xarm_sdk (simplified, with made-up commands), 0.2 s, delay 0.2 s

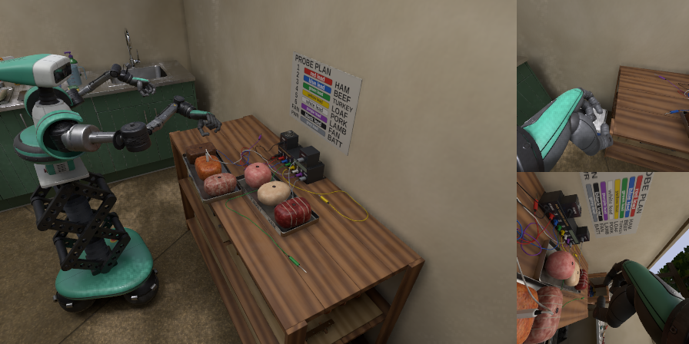R 576 -420 243, -16 -75 -64, 82 -47 34, 12, tips 17 28 106, 17 66 108, 7 43 74, -10 40 66, -21 39 59. L 538 210 244, 17 -57 -81, -94 -33 3, 11, tips 18 -29 106, 17 -66 108, 6 -44 74, -10 -40 66, -22 -40 59. Base. Camera -12 -1533 905, 50 65 -57, 79 -61 0
right.set_servo_cartesian([576.3, -420.0, 242.6, 152.5, 43.4, 40.7])
right.set_gripper_position(104)
right.move_thumb(17.1, 28.0, 106.1)
right.move_index(17.4, 66.1, 107.6)
right.move_middle(6.5, 43.4, 73.7)
right.move_ring(-9.5, 40.4, 65.6)
right.move_little(-21.4, 39.4, 59.3)
left.set_servo_cartesian([537.6, 209.7, 243.7, 177.6, -36.1, -69.3])
left.set_gripper_position(98)
left.move_thumb(17.5, -28.6, 106.1)
left.move_index(17.3, -65.9, 108.2)
left.move_middle(6.3, -43.5, 73.9)
left.move_ring(-9.7, -40.1, 65.7)
left.move_little(-21.6, -39.6, 59.3)
base.move(0.0, 0.0, 0.0)

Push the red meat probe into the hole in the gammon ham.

right.set_servo_cartesian([587.9, -500.8, 222.6, 150.8, 29.1, 31.4])
right.set_gripper_position(108)
right.move_index(17.6, 66.1, 107.3)
right.move_middle(6.5, 43.5, 73.9)
right.move_ring(-9.6, 39.9, 64.8)
right.move_little(-20.9, 39.7, 58.5)
left.set_servo_cartesian([537.7, 209.6, 243.9, 177.6, -36.1, -69.3])
left.set_gripper_position(100)
left.move_index(17.1, -65.7, 108.1)
left.move_middle(6.2, -43.9, 73.8)
left.move_little(-21.4, -39.4, 58.9)
base.move(0.0, 0.1, 0.0)
